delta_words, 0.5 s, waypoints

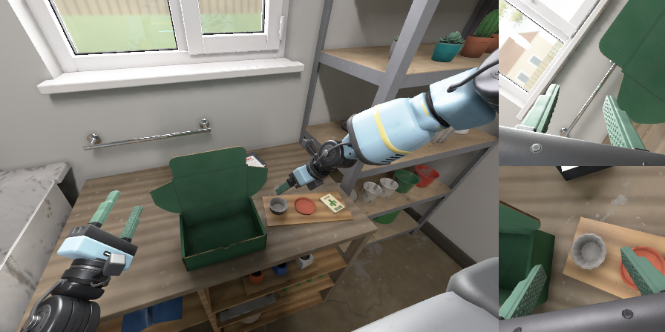R 137 477 478, -42 85 31, 80 18 58, 92. L -271 345 290, 6 -17 98, 38 92 13, 54. Base. Camera 626, 0 63 78, 100 0 0

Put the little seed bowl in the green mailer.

R left 23 down 69 away 13 tipaway 4 ccw 1 tipright 9 L left 12 down 48 away 6 tipnear 28 ccw 6 tipright 19 close 8 B500500500
